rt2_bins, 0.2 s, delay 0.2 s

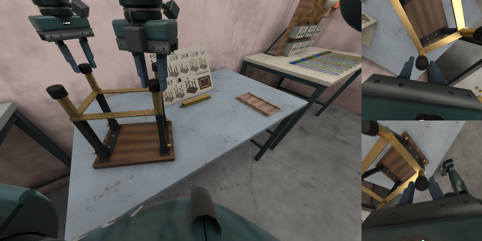R 382 114 308, 0 0 -100, -21 -98 0, 39. L 467 366 311, 0 0 -100, -90 43 0, 39. Base. Head 8 42. Camera 112 11 440, 74 10 -67, 14 -99 0

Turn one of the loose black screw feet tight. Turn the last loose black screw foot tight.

0 128 128 128 128 128 219 165 128 128 129 128 128 219 164 128 128 128 128 128
